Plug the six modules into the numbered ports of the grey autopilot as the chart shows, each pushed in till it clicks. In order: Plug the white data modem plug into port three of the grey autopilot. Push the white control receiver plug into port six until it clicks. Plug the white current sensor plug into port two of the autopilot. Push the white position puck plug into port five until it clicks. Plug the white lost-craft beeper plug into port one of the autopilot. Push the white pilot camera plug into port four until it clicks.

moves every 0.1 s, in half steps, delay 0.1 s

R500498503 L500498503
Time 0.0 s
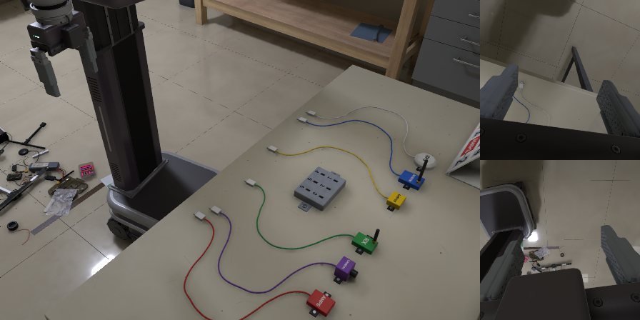C542 R417615440500600500453500412094e415502483 L521607543500600500549500587094e489499579

B502499499
B508495498
B517491496
B526486493
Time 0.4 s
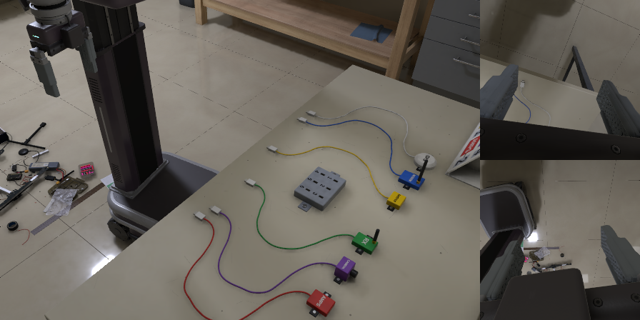C542 R417615438500600500453500412094e416502481 L521606541500600500549500587094e490499577

B533481491
B540477489
B546474487
B551471486
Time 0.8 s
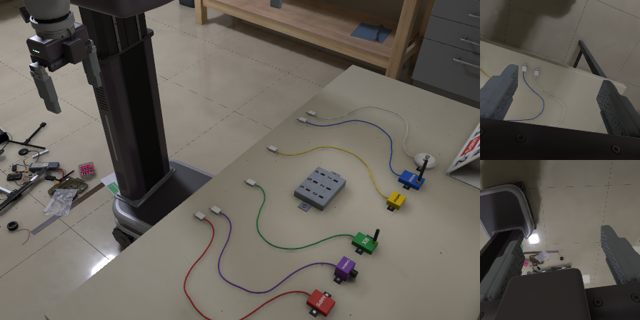C542 R423615423500600500450500413094e422502468 L530606523500600500551500586094e499499562

B555469485
B558467484
B560466484
B560466484
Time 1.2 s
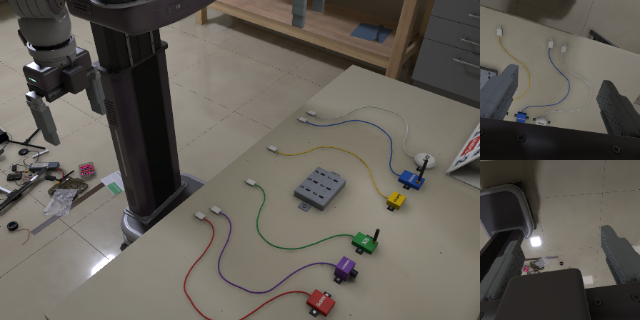C542 R430615399500600500446500416094e431502445 L542607494500600500555500583094e512499536

B560466483
B557467484
B554469485
B550472486
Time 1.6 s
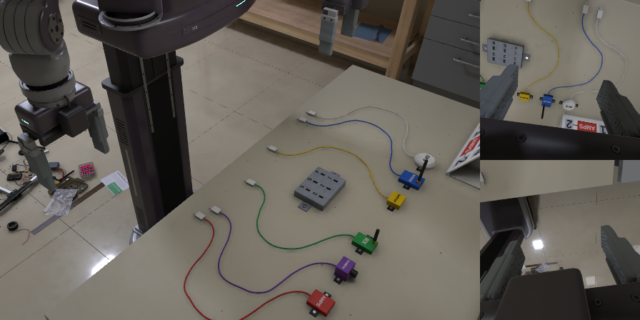C542 R437616374500600501442500419094e440502420 L553607463500600500559500580094e525499506

L497498508 B545475488
B538478490
B532482491
B524487493
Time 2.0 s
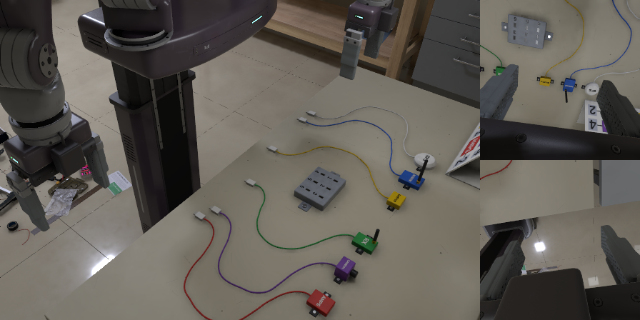C542 R441615355500600501439500421094e445502400 L560607440500600500562500578094e534498483

B515492496
B507496498
hold
hold
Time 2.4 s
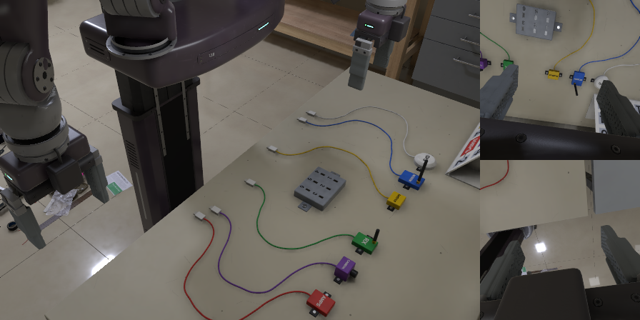C542 R442615350500600501438500421094e448502393 L562607433500600500563500578094e537498475

hold
hold
R501500498
hold
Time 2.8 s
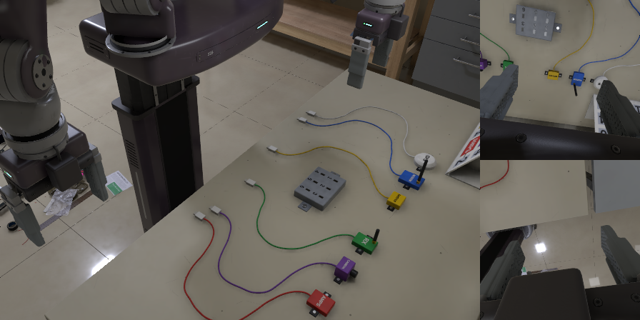C542 R441615350500600500438500421094e448502393 L562607434500600500563500578094e537499474

hold
hold
hold
hold
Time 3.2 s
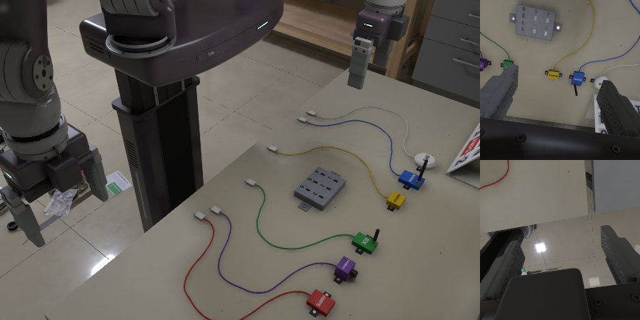C542 R441615350500600500438500421094e448502393 L562607434500600500563500578094e537499474

R500506503e500508500 L499508502e500508500
R500522503e500524500 L500522503e500524500
R500534503e500536500 L500534503e500536500
R500534503e500538500 L500534503e499538502
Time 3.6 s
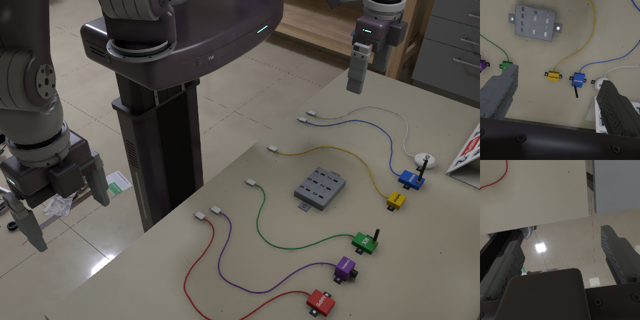C542 R441619350500600501438500421094e447505392 L562610434500600500563500578094e537501474

R500524503e499528502 L500526503e499528502
hold
hold
R498498503
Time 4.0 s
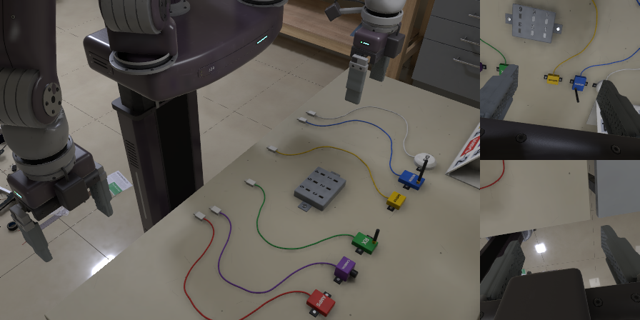C542 R441623350500600500438500421094e448511393 L562615434500600500563500578094e537507475

hold
hold
L497504508501506498460
L498508513501514498460
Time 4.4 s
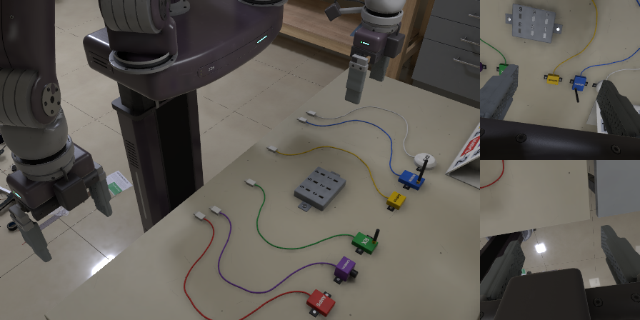C542 R441623350500600500438500421094e447510393 L562615434500600500563500577093e537507474

L496516522504528495460
L494524533505542494479
R500498503 L491532543506558492500
L489540549507570493500
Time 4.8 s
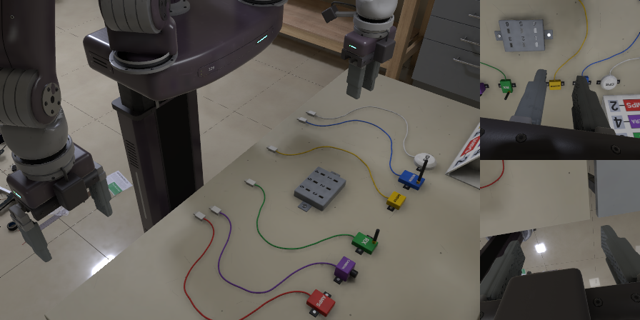C542 R441623350500600500438500421094e447510393 L561619439504600503581495559033e537507474

L489544553509578494500
L488546558509582494500
L486546557508584499500
L485546556509584501500
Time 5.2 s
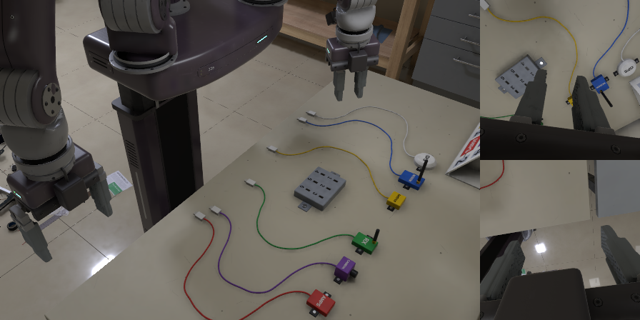C542 R441623350500600500438500421094e448510393 L558630450511599504599489502033e537509473

L485544556509584504500
L485544556509584509500
L485542556507582510500
L484542557506582512500
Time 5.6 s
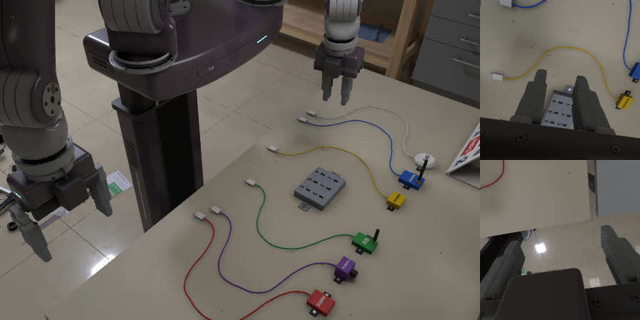C542 R441623350500600500438500421094e448510393 L555640462509600505582496442033e541514472

L482542556505584514500
L483542554506584516500
L483540554504582518500
L482540556502582518500
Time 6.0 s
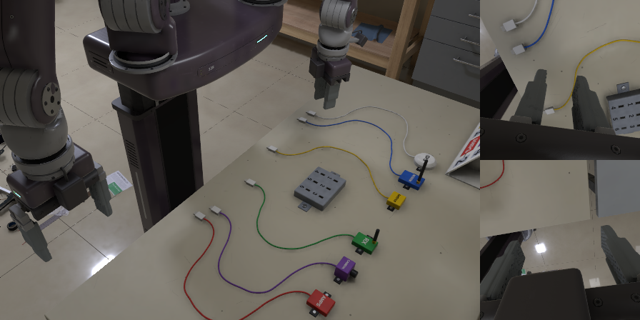C542 R441623350500600500438500421094e447511392 L551649473500600506532505405033e546522475

L481540553499582519500
L483540552499578519500
L483538547498568516500
L486536539495558514500
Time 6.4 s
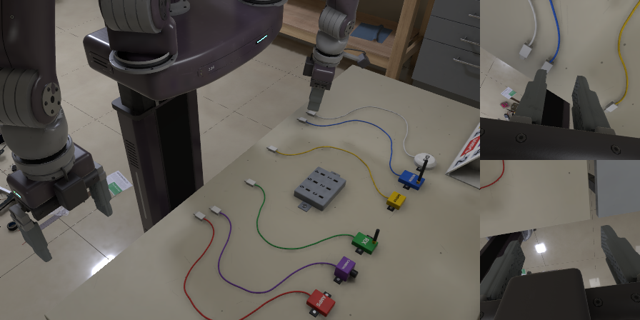C542 R441623350500600500438500421094e447511392 L548658484490599508472505404033e553531479

L489534529496544509500
L493532520498528506500
L496524512498514503500
L501514506
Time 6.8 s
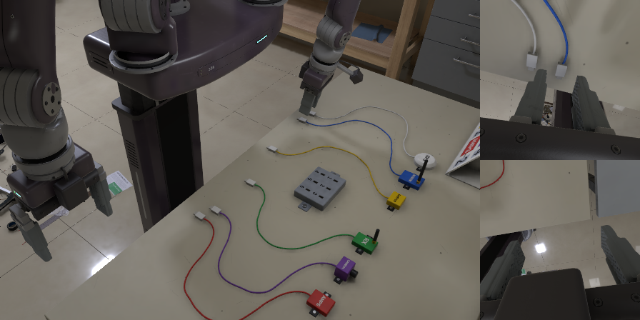C542 R441623350500600500438500421094e447511392 L545666490485598510446500416033e557539482

L500506503
L499500502501500498500
hold
L502500501500500500500
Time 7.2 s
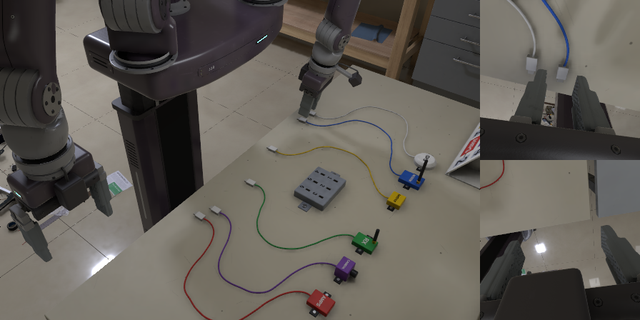C542 R441623350500600500438500421094e447511392 L545667490486599510445500417033e557541483

L500500503
hold
L499500502500500500496
L500510500
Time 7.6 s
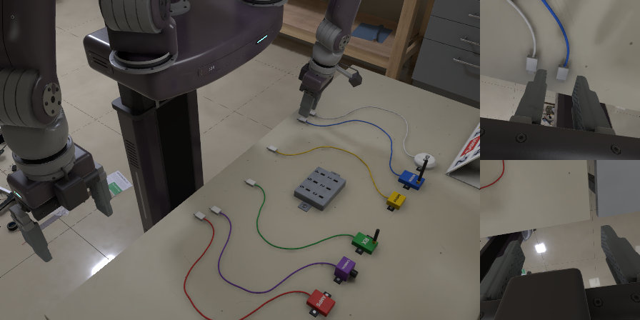C542 R441623350500600500438500421094e447511392 L545667490486598510445500417032e557541483

L498522499500502500496
L497530500
L497532500500502500500
L500526500
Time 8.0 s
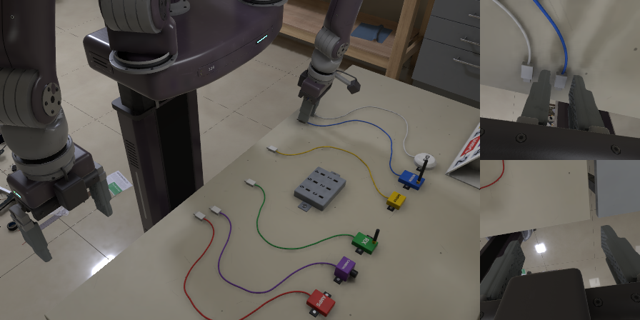C542 R441623350500600500438500421094e447511392 L545673489485598510444500417025e557546482

L500518500
L502510501
L499506502
L499506502500500500475
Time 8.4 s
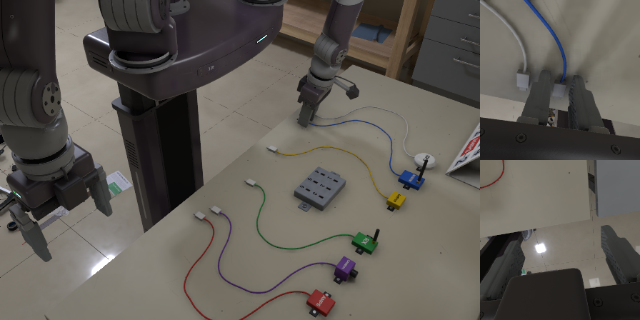C542 R441623350500600500438500421094e448510392 L545676489486598510443500418025e557550482

hold
L500506503
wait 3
L500498503
L500486500497500500500
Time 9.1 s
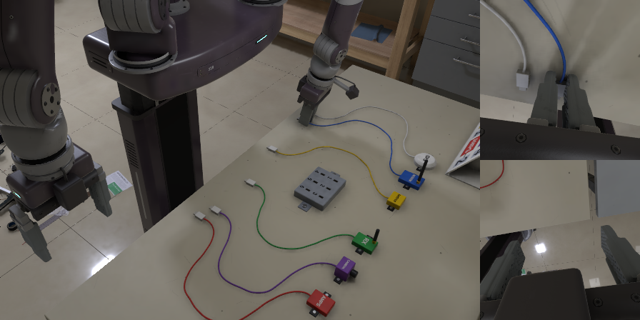C542 R441623350500600500438500421094e447511392 L545676489486598510443500418013e556550482

L500468490492504504500
L498456476485510507500
L499456457475518511500
L499458443463524513500
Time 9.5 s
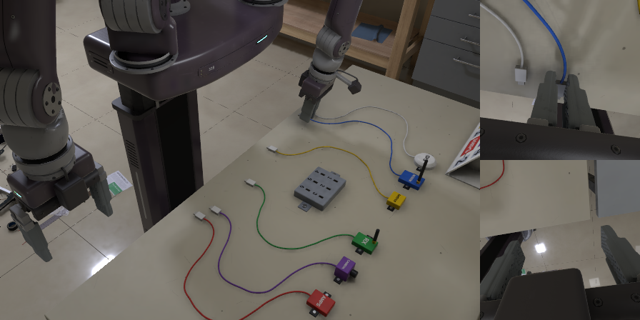C542 R441623350500600500438500421094e447511392 L545670486484599505441494420013e556544483

L500456428455528514500
L501456420448532514500
Re500498500 L501460417443536514500e486502529
L501466417441538510500
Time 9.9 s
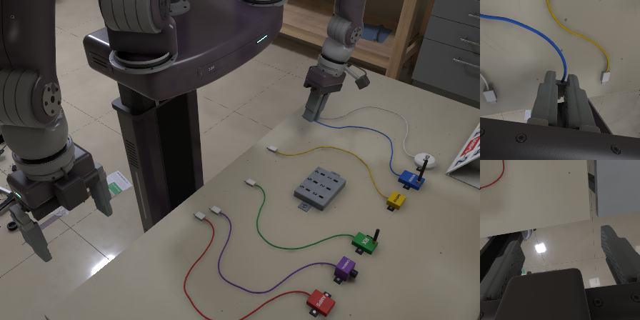C542 R441623350500600500438500421094e447511392 L545661471473594480428466440013e553538488

L501472420442538505500
Re500498500 L501478420442538502500e517538497
Re500498500 L503484421440536498500e525548489
L502490422439534496500
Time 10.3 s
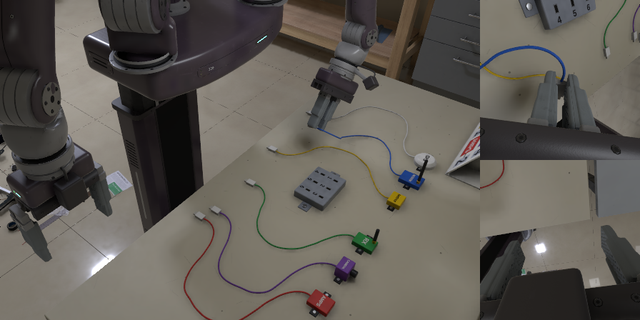C542 R441623350500600500438500421094e447510392 L545655453459579454418446481013e553543490

L503492424437532494500
L501494427437532492500
L500496428438528487500
L501500430439524486500
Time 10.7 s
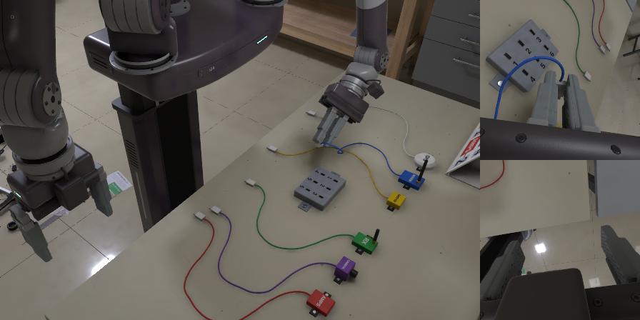C542 R441623350500600500438500421094e447510392 L545654436447556436417451526013e558557486

L500502431437522484500
L500506436439518486500
L500516446447512484500
L499524460459508485500
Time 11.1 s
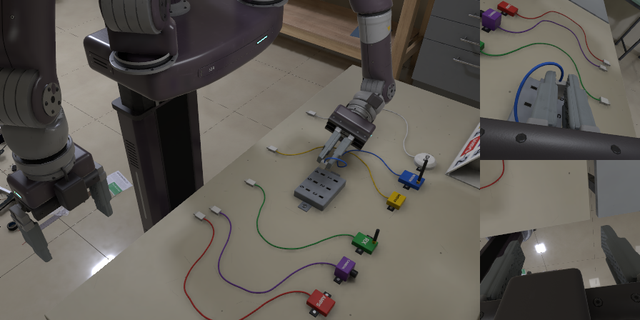C542 R441623350500600500438500421094e447510392 L545655421440530426420479556013e559574481

L499528474471504489500
L499530484480502493500
L500526493
L500518500
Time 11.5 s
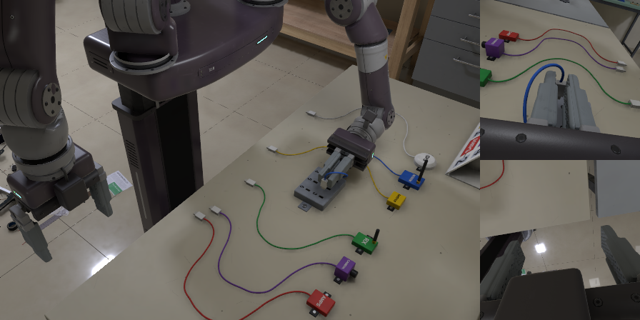C542 R441623350500600500438500421094e447510392 L545660414438518424422499563013e559588478

hold
L498502503
hold
L500500503
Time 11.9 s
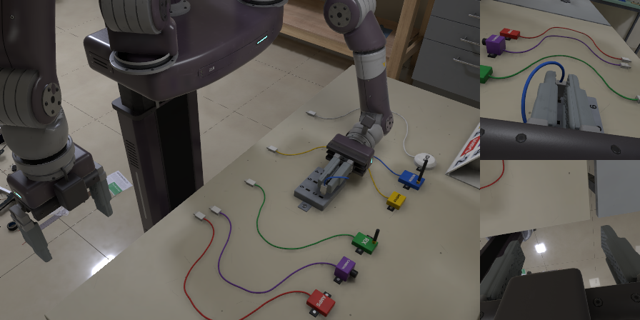C542 R441623350500600500438500421094e447510392 L545663414438518423422500562013e559591478

hold
hold
L496502502
L493508500
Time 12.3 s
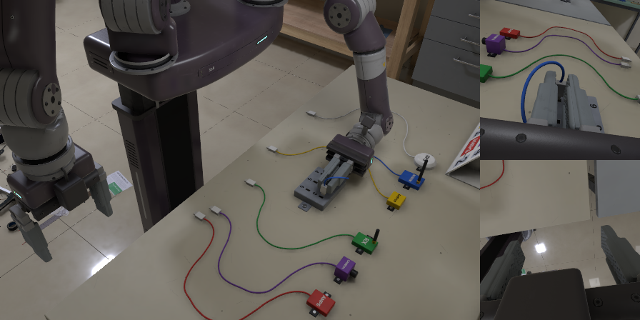C542 R441623350500600500438500421094e447510392 L545663414438518423422500563013e559591478

L496508499
L499506502
L500508503
L499510504
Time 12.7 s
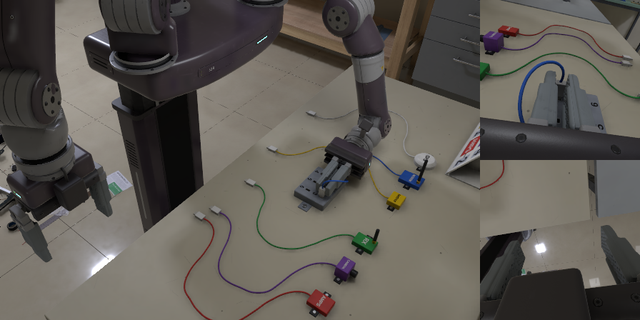C542 R441623350500600500438500421094e447510392 L545665413438517423422500563013e558593477

L499514504
L498516503
L499516502
L499514502
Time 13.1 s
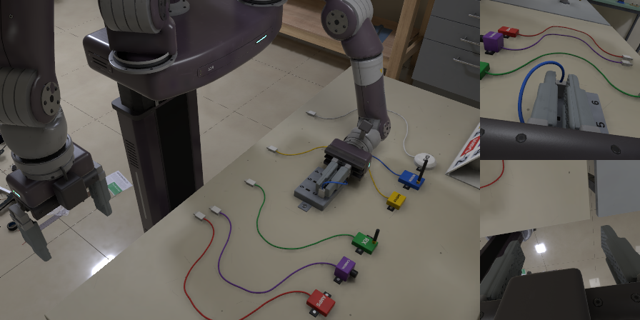C542 R441623350500600500438500421094e447510392 L545666414438515423422500563013e558595477

hold
hold
L499516502
L499518502
L499518502
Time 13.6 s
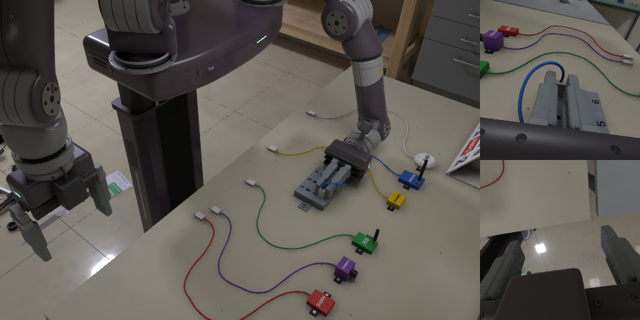C542 R441623350500600500438500421094e447510392 L545666414438515423422500563013e558596477

L499518502
hold
L500516503
L500510503
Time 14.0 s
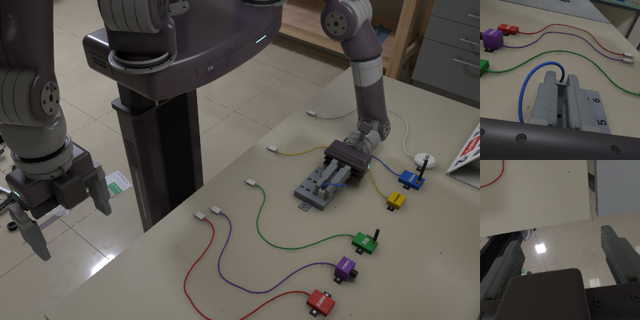C542 R441623350500600500438500421094e447510392 L545667414438516423422500563013e558596477

L500504503
hold
hold
hold
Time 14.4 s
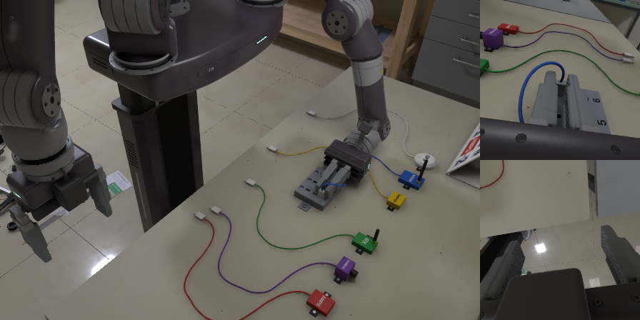C542 R441624350500600500438500421094e447510392 L545667414438517423422500563013e558595477

hold
L500500503
L500498503
L500496503
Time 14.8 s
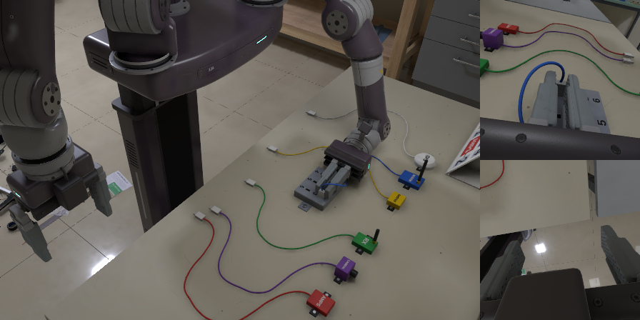C542 R441623350500600500438500421094e447510392 L545667414438517423422500563013e558595477

hold
hold
L500496503500500500510
L500496503500500500505
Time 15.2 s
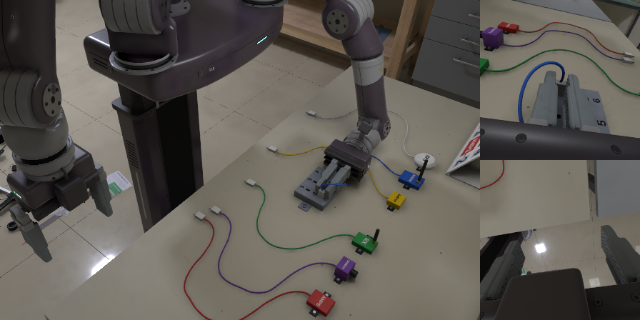C542 R441623350500600500438500421094e447510392 L545667414438518423422500563013e558595477

hold
hold
L503498510
L513496519
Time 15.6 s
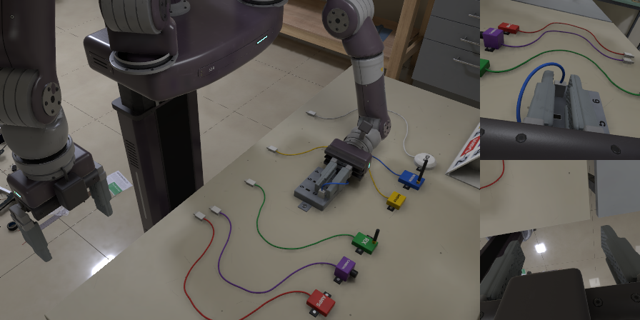C542 R441623350500600500438500421094e447510392 L545666414438518423422500563018e558594477

L524492532
L533490546
L532480548
L525464538502498501500
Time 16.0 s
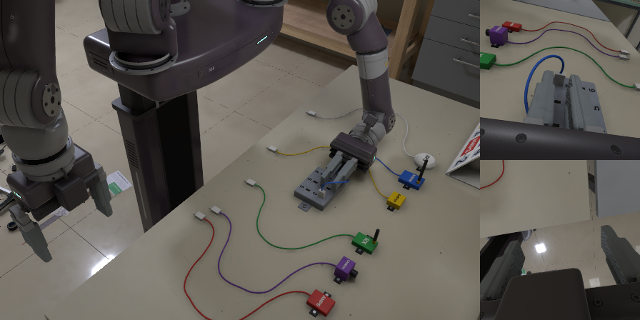C542 R441623350500600500438500421094e447510392 L550665420439518423422500562018e562593481

L510450520505494504500
Re502500501 L493438503511488508500e483428510
Re500502500 L479438492519480511515e469414502
Re500502500 L468448487527472514500e467406494
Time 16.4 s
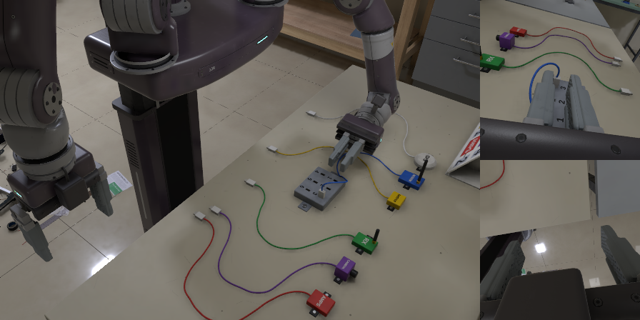C542 R442623350500600501438500421094e447510392 L552655424442520421419495558018e562582485

L462460488534466517500
L458468490539462518500
L456476493541460515500
L455486494543460512500
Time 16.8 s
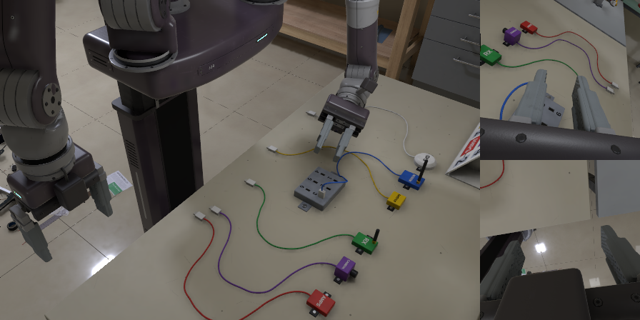C542 R441624350500600501438500421094e447511392 L545646421460535415409473532033e552561484

L455498497546460508500
L454508502548462505500
L454516506548462502500
L454522509547464499500
